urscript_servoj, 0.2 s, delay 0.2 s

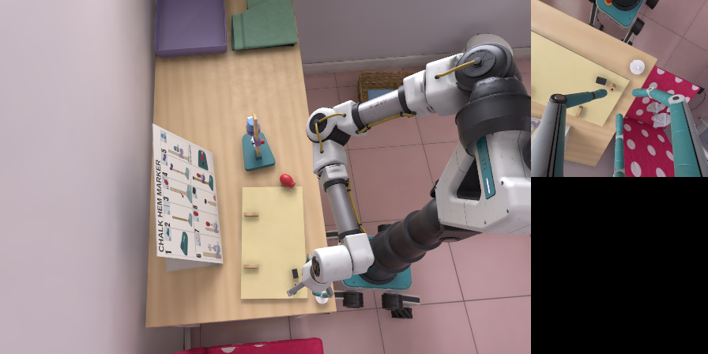R joints 48 7 -96 110 39 -92 12, 346 171 884, 12 7 -99, -2 100 7, 55, tips 0 -34 200, 30 17 199, -29 17 199. Torso joints 525. Camera 438 299 2063, 4 -37 -93, -100 -6 -2
servoj([0.8425, 0.1164, -1.6764, 1.9221, 0.6862, -1.6131, 0.2147])
rq_move(174)
set_thumb([0.000, -0.034, 0.200])
set_index([0.030, 0.017, 0.199])
set_middle([-0.029, 0.017, 0.199])
set_torso([0.525])

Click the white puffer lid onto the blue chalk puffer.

servoj([0.7404, 0.0114, -1.7287, 1.7479, 0.7251, -1.5915, 0.2358])
set_middle([-0.030, 0.017, 0.199])
